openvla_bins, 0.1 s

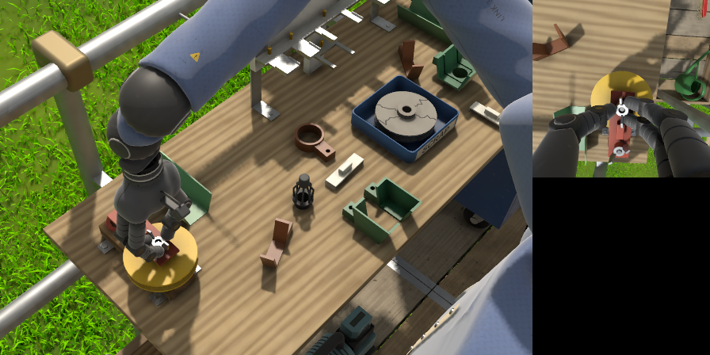R -181 101 1132, -1 62 78, -70 56 -45, 11, tips 0 -20 176, 15 14 177, -15 14 178. Camera 1066, 0 -62 -79

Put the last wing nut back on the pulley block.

128 128 128 128 128 128 15 128 123 129 128 131 129 128 132 131
